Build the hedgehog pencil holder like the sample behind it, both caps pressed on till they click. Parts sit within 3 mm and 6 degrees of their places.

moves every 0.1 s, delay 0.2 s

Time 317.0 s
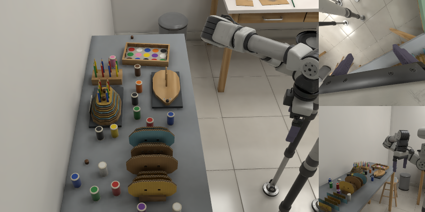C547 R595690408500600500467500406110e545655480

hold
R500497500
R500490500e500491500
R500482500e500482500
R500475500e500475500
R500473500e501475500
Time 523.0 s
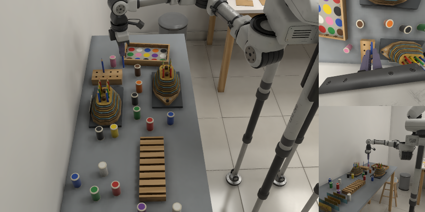C547 R463718534499600500537501407006e550664562

R540489499500481499500
R539488499500481499500
R539488499500481499500
R539489499500480499500
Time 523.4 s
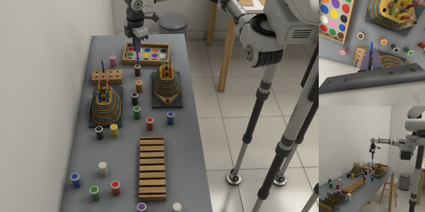C547 R479713534499600500561500421006e563662567

R540489500500481500500e535498507
R538492500500481499500e534498506
R533501500500484499500e530503505
R526513499500487499500e523510504
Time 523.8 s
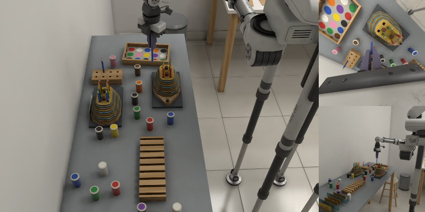C547 R495709533499600500580501440006e577662570

R516520500500492500500e516513503
R507520500e508511502
R502513500
hold
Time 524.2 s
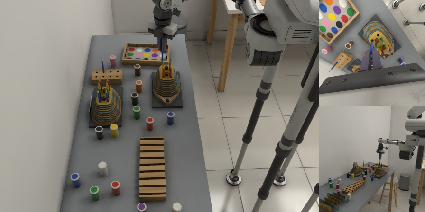C547 R502715533500600500587501451006e584666571

R500501500
hold
hold
R500504501499500500500
R501509501
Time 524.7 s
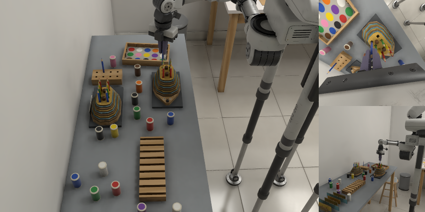C547 R502717533500600500587500451006e584667571

R501512501
R500513500
R500515500
R500518500
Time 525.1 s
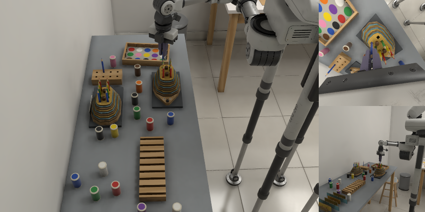C547 R503721533500600499587500451006e585669572

R500518500
R500516500
R500510500e500503500
R500504500e501498500
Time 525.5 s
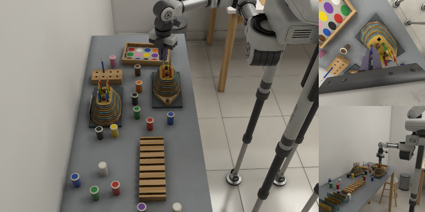C547 R503728533500600499587500451006e585673572

hold
hold
hold
R500500500500500500511
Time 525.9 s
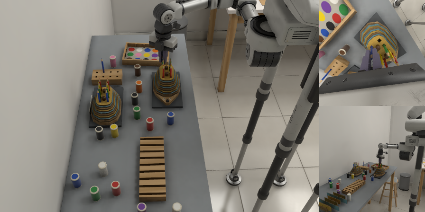C547 R503729533499600499587500451006e585673572

hold
hold
hold
hold
hold
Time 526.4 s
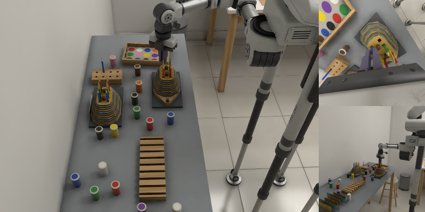C547 R503729533499600499587500451017e585673572

R500494500
R500484500
R499471500
R497462501500501500500
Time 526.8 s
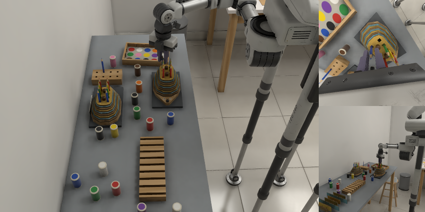C547 R503727533500600499587500451017e585672572

R487467502500506500500e488482498
R470485504500513500500e472487496
R456500505500518500500e460493494
R451507505500520500500e456498492
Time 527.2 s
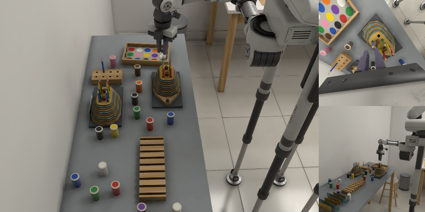C547 R499714534499600500584500446017e580665571

R451507506500521500500e459499491
R451507506500521500500e459501489
R451507506501521500500e460501487
R451508506501521500500e458501484
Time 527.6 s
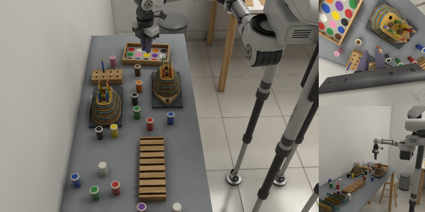C547 R480717536500600499566499425017e563665567

R451507506501521501500e459500482
R451507506501521501500
R451507506501521501500
R451508506500521501500
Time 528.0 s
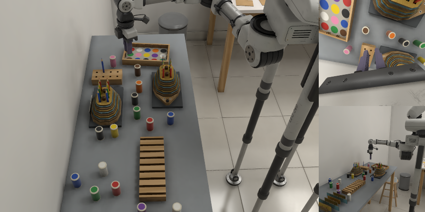C547 R460719539500600500542499409017e546666560

R454507506500520501500e460503472
R459507506501518500500
R468509505501514500500
R479515503501509501500
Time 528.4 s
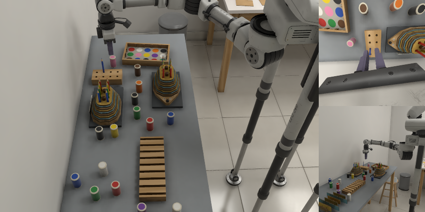C547 R442722541500600499515499401017e529667549

R489515502501505501500
hold
hold
hold
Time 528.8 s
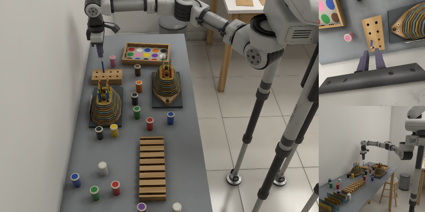C547 R434727542500600500503500400017e524670545

R500508501499500501500
R501517502
R501523501
R500523500
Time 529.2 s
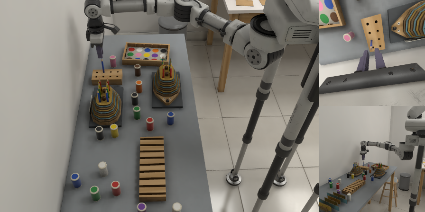C547 R434729542499600500503500400017e525672545

R500521499e499509500
R500517500500500500489e501507500
R500510500e500504500
R500505500e501502500
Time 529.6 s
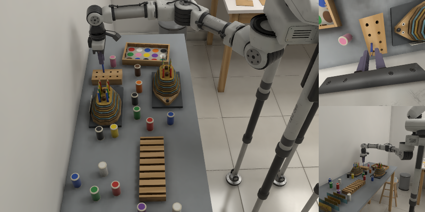C547 R434737542499600499503499400017e525676546

Re501499500
hold
hold
hold
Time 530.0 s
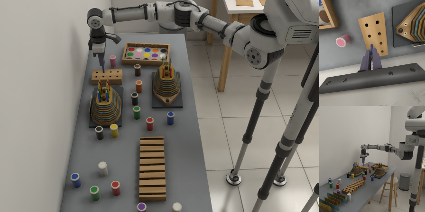C547 R434739542499600499503499400006e525676546

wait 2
R500490500
R500479500
R500467500
R504463500500499500500
R518464498500493500500e516478514
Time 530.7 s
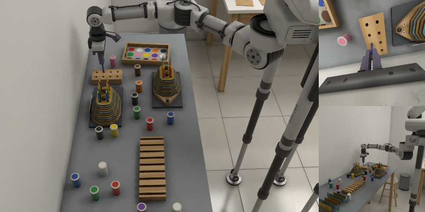C547 R434734542499600499503499400006e525673546

R534469497500486500500
R547474496500482500500
R551477494500481500500
R552478494500480499500e544487526
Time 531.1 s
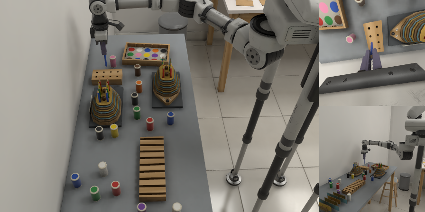C547 R443720542499600500515500401006e536666554

R553478494500479499500e542487522
R553478494499479499500e542488519
R553478494499480499500e543491517
R553479494500480499500e542492514
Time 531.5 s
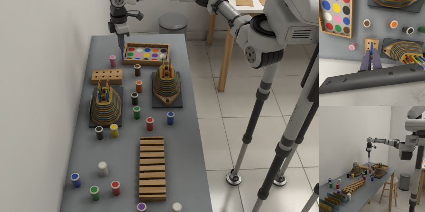C547 R464711539499600500542501409006e553661564

R552479494500480499500e543493512
R552478494500479499500e543495510
R553478494500479499500e543492507
R553479494500479499500e547482503
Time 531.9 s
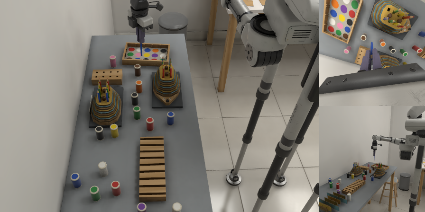C547 R485703536499600500565501424006e571658568

R551485494499481499500e547484501
R541506495499484499500e537501502
R529530497499489499500e526518504
R515544499500494499500e515524505
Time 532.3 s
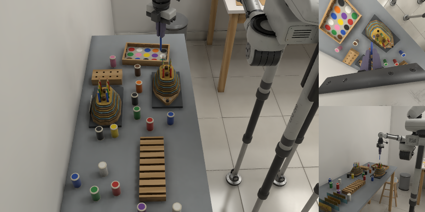C547 R505696534499600500583501445006e588654569

R506543499e506522504
R501535499e501518503
R500526500e501513502
R500514500
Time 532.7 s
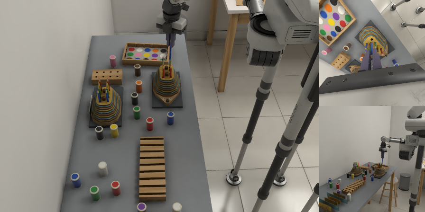C547 R511712533500600500587500451006e592663571

hold
hold
hold
R500505501499500501500
